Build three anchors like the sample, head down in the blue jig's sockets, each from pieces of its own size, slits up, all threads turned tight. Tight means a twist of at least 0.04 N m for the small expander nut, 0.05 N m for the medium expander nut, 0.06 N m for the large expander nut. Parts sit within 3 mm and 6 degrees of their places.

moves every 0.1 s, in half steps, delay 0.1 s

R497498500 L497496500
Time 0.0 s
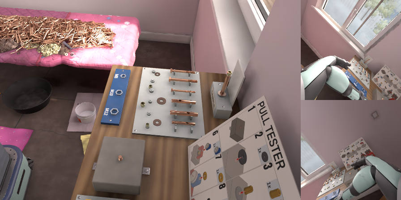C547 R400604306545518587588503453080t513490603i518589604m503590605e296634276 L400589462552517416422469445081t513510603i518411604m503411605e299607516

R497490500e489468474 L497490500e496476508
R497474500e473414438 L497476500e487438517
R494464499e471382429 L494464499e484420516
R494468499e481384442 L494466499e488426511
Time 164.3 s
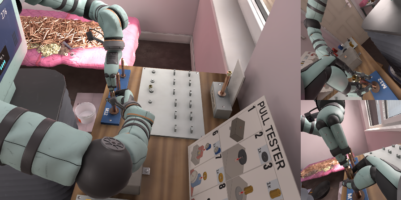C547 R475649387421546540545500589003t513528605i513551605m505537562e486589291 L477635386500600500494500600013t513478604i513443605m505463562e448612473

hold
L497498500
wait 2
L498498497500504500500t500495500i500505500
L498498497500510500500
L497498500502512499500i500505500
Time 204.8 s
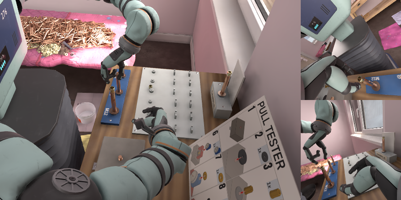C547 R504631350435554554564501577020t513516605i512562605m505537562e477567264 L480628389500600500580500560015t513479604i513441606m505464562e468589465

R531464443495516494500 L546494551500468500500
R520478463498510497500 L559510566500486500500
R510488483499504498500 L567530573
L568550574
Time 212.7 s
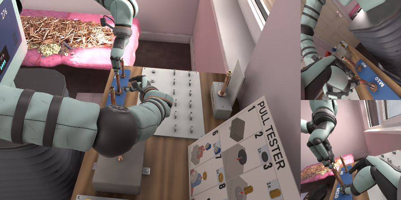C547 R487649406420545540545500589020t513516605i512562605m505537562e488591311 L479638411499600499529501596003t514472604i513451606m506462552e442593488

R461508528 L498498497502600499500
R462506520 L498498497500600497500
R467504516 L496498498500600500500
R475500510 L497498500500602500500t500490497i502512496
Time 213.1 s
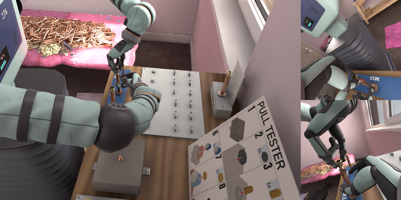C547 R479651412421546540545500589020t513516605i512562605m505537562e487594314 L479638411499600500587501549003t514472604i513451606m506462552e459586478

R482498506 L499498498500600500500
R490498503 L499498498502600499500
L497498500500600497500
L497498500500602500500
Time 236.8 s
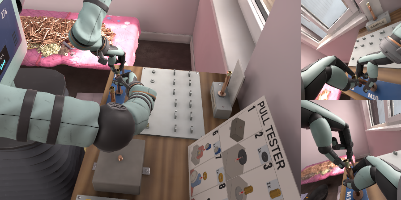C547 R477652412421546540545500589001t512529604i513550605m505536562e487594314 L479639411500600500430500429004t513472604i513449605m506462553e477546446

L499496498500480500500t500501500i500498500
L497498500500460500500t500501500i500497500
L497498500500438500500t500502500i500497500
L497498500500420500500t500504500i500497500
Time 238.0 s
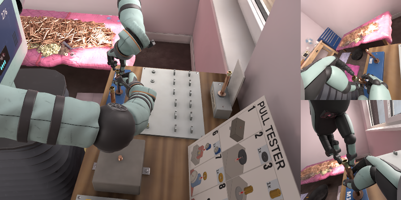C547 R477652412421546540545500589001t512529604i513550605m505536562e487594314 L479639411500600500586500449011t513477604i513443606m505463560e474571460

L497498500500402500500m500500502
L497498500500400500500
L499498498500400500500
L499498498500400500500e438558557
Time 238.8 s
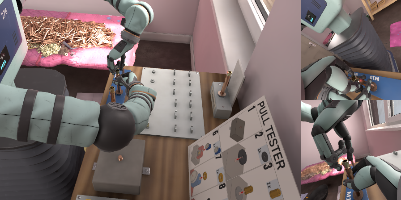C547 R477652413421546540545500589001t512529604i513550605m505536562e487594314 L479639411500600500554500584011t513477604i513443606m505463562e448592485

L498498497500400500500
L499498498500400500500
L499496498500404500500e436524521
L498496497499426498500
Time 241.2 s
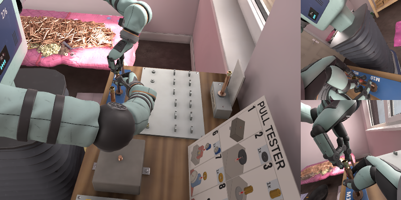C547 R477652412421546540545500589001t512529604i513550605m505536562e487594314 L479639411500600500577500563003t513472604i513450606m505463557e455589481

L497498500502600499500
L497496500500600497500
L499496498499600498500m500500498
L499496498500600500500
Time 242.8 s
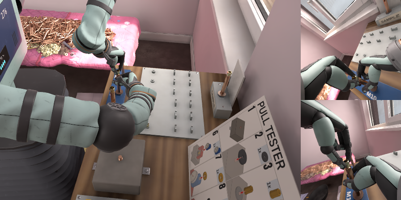C547 R477652412421546540545500589001t512529604i513550605m505536562e487594314 L479639412499600500435500424003t513472604i513450606m505463554e477546445

L499496498500520500500
hold
L499498498499500498500
hold
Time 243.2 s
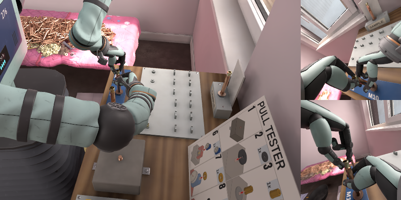C547 R477652412421546540545500589001t512529604i513550605m505536562e487594314 L479639411500600500428500431003t513472604i513450606m505463554e477545446

L497496500
Lt500490497i501509497m500499499
L497496500500496500500t500497499i500503499m500500499
L497498500500492500500t500501500i500499500m500501500
L499498498500488500500t500501500i500499500m500501501
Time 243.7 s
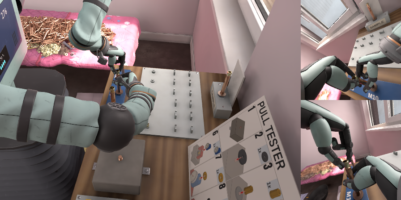C547 R477652412421546540545500589001t512529604i513550605m505536562e487594314 L479639412500600500429500429004t513472604i513450606m505463553e477546446

L499496498500480500500t500502500i500498500
L497496500500460500500t501502500i500498500
L497498500500438500500t500505500i499495500m500500501
L499498498500416500500t500504500i500496500m500500502e507542507
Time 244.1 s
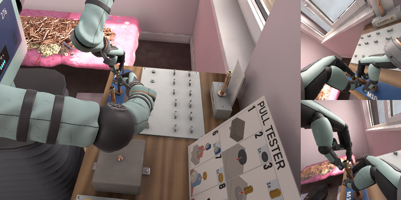C547 R477652412421546540545500589001t512529604i513550605m505536562e487594314 L479639412500600500448500415007t513475605i513447606m505463554e478549445

L497498500500400500500t500502500m500500506
L497498500500394500500m500500505
L497498500500392500500m500500503
L497498500500392500500m500500502
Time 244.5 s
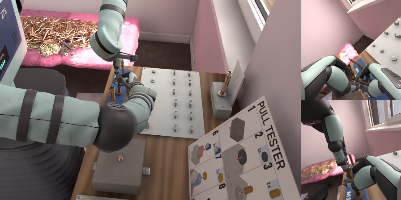C547 R477652412421546540545500589001t512529604i513550605m505536562e486594314 L479639411500600500522500402012t513478605i513444606m506464559e478559450

L497498500500394500500m500500502
L497498500500394500500e476564556
L497498500500392500500m500500502
L498498501500394500500
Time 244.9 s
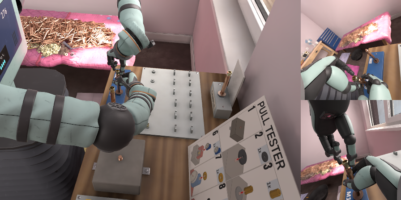C547 R477652412421546540545500589001t512529604i513550605m505536562e487594314 L479639411500600500587500450012t513478605i513444606m506464561e473573462

L497498500500394500500
L497498500500392500500
L499498498500392500500
L499498498500392500500
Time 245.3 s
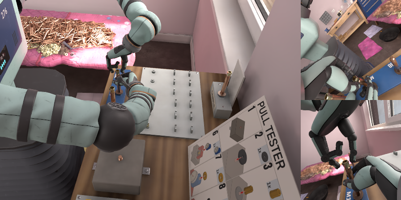C547 R477652412421546540545500589001t512529604i513550605m505536562e487594314 L479639411500600500595500530012t513478605i513444606m506464562e460585476

L496498498502392499500
L498498497502392499500
L498498497499392498500e415538543
L498498497499392498500
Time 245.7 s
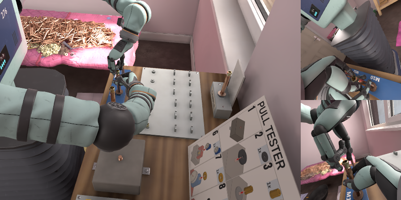C547 R477652413421546540545500589001t512529604i513550605m505536562e487594314 L479639412500600501543499590012t513478605i513444606m506464562e443594487

L498498497499398498500
L499496496499424498500
L499496496499452498500
L498498497500476500500
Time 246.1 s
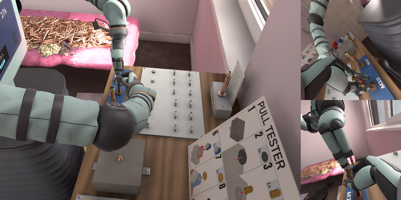C547 R477652413421546540545500589001t512529604i513550605m505536562e486594314 L479639411500600500478500598012t513478605i513444606m506464562e431598492

L498498497
hold
hold
L496498498500504500500t500497500i500504500
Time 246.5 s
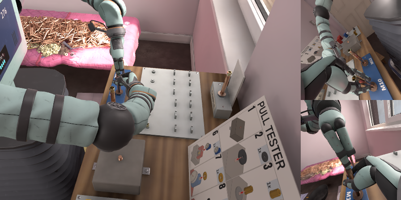C547 R477652412421546540545500589001t512529604i513550605m505536562e486594314 L479639411500600500472500596012t513478605i513444606m506464562e431598492

L496498498500506500500t500495500i500507500
L499496498500506500500t500495500
L499496498500508500500t500495500i501507500
L498498497500514500500t500497500
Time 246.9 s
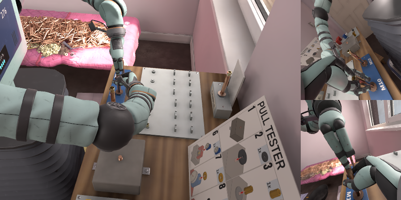C547 R477652412421546540545500589001t512529604i513550605m505536562e486594314 L479639411500600500476500597005t513474605i513449606m506464562e431598492

L498498497500520500500t500496499i501507498
L499498498500536500500t500491497i501511496m500500498
L499498498500558500500t501487495i502513494m500500497
L499498498502582499500i502512495
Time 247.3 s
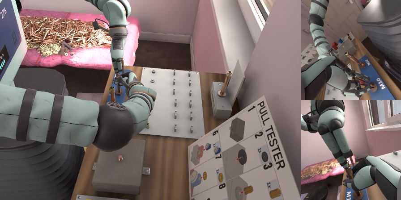C547 R477652412421546540545500589001t512529604i513550605m505536562e486594314 L479639411500600500498500600003t513473605i513452606m506464561e436596490

L498496497502600499500t501485495i502513495m500500497
L498496497500606500500t501486496m500500497
L499496498500608500500
L497496500502610499500m500500497
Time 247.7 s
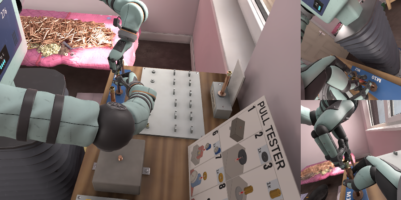C547 R477652412421546540545500589001t512529604i513550605m505536562e487594314 L479639411500600499567500574003t513472604i513451606m506464557e453589481

L497496500502610499500
L499496498502608499500
L499496498502608499500m500500498
L497496500502610499500
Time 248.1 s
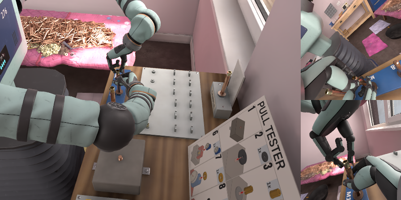C547 R477652412421546540545500589001t512529604i513550605m505536562e486594314 L479639411500600499600500501003t513472604i513451606m506464555e469578468

L497496500502610499500
L499496498502610499500m500499499
L499496498502608499500
L499496498500608500500
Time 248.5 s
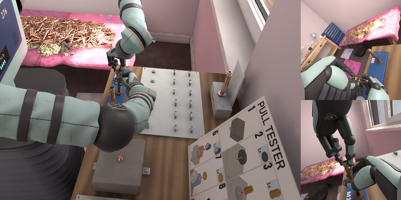C547 R477652412421546540545500589001t512529604i513550605m505536562e486594314 L479639412500600500568500427003t513472605i513451606m506463553e477564454

L499496498500608500500e511452457
L497496500500608500500
L499496498500608500500
L499496498500606500500
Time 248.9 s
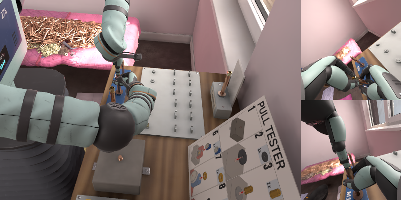C547 R477652412421546540545500589001t512529604i513550605m505536562e486594314 L479639412500600500491500400003t513472605i513451606m506462553e478553446

L499496498500600500500
L496496498500576500500
L496496498500548500500
L499496498499522498500
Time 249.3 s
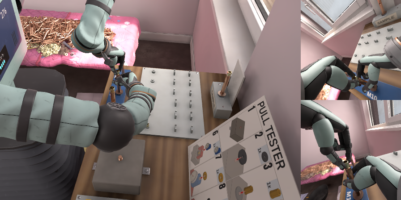C547 R477652412421546540545500589001t512529604i513550605m505536562e486594314 L479639411499600500432500427003t513472605i513451606m506462553e477545445

hold
L497496500500500500500
L497496500
L499496498500498500500t501490497i502511497
L499496498500494500500t500497499i501504499
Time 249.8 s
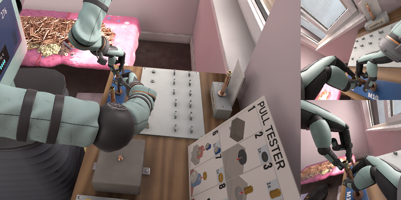C547 R477652412421546540545500589001t512529604i513550605m505536562e486594314 L479639411500600500428500431003t513472605i513451606m506462553e477545446

L497498500500492500500t500501500i500499500
L497498500500488500500t500501500
L497496500500480500500t500502500i499498500e502512503
L499496498500460500500t500502500i499498500
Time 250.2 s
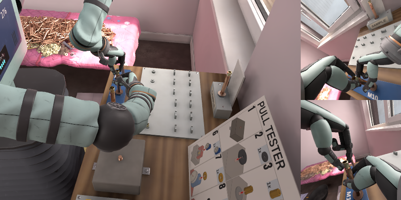C547 R477652412421546540545500589001t512529604i513550605m505536562e487594314 L479639411500600500433500425006t513474605i513449606m506462553e477547446

L500498500500440500500t500505500i499494499m500500501
L499498498500422500500t500503500i500495499m500501504
L497498500500408500500m500501503
L496498501502402499500m500501506e502550520
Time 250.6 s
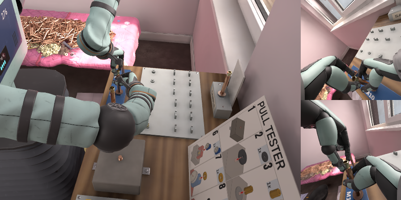C547 R477652412421546540545500589001t512529604i513550605m505536562e487594314 L479639411500600499478499403012t513478605i513444605m506463555e478553446

L497498500500402500500
L497498500500404500500m499500504
L497498500500404500500
L497498500500404500500m500500502
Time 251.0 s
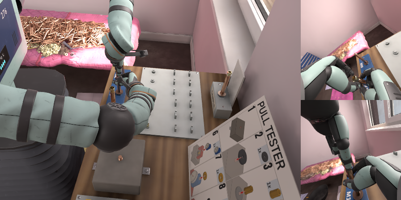C547 R477652412421546540545500589001t512529604i513550605m505536562e487594314 L479639411500600500551500414012t513478605i513443605m505464561e477564454

L497498500500404500500t500499500
L497498500500404500500i500501500
L497498500500402500500m500499501
L497498500500402500500e454562560
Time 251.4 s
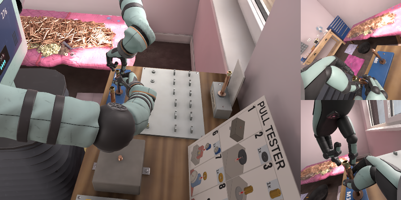C547 R477652412421546540545500589001t512529604i513550605m505536562e487594314 L479639411500600500596500471011t513477605i513444605m506464562e470576466

L497498500500404500500
L499498498500404500500
L498498497500402500500
L496498498500402500500
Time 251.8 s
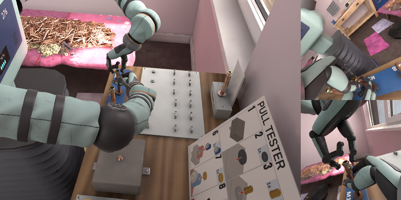C547 R477652412421546540545500589001t512529604i513550605m505536562e487594314 L479639411500600500590500544011t513477605i513444605m505463563e458588478

L498498497500402500500
L498498497500402500500
L499498498500402500500e425532536
L498498497500402500500
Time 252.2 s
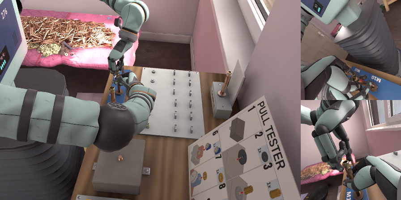C547 R477652413421546540545500589001t512529604i513550605m505536562e487594314 L479639411500600500536500593011t513477605i513444605m505463563e441595488

L498498497500406500500
L498496497500428500500
L498496497500454500500
L499496498500478500500
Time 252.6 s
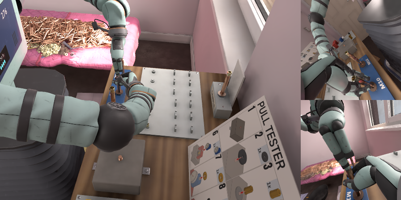C547 R477652412421546540545500589001t512529604i513550605m505536562e487594314 L479639411500600500476500597011t513477605i513444605m505463563e431598492

L499498498
hold
L498498497500500500500
hold
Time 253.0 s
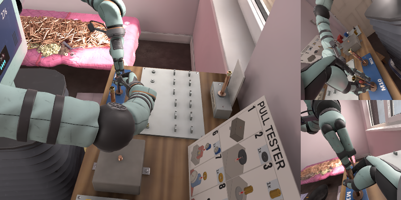C547 R477652413421546540545500589001t512529604i513550605m505536562e487594314 L479639411500600500470500595011t513477605i513444605m505463563e430598492

Lt500497500i500502500
Lt500495500i500504500
L499496498500504500500t500495500i500504500
L499496498500506500500t500495500i500505500
L499498498500508500500t500495500i501505500
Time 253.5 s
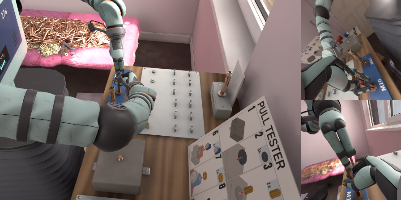C547 R477652412421546540545500589001t512529604i513550605m505536562e487594314 L479639411500600500472500596005t513473605i513448605m505463563e431598492

L496498498500512500500t500499500i500501500
L496496498500520500500t500494498i501505498m500500499
L499498498500538500500t500490496i501509496m500500497
L499498498502558499500t501487495i502512495
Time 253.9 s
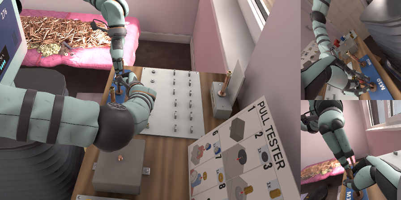C547 R477652412421546540545500589001t512529604i513550605m505536562e487594314 L479639411500600500490500600003t513471605i513449605m506463562e434597491

L499498498502576499500i502511496m500500497
L498496497500592500500m500500497
L498496497500598500500
L499496498500598500500m500500497
